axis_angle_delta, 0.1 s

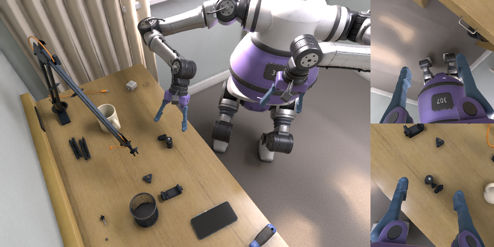R 500 -388 103, 56 -11 -82, -18 -98 1, 100. L 445 -21 237, 0 0 -100, 0 -100 0, 100. Camera 1041 -210 838, -59 -13 -79, -22 97 0

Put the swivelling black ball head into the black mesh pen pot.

right position: 0.3 0.7 0.0; rotation: 0.21 -0.97 0.13 1.6
left position: 0.0 0.0 0.0
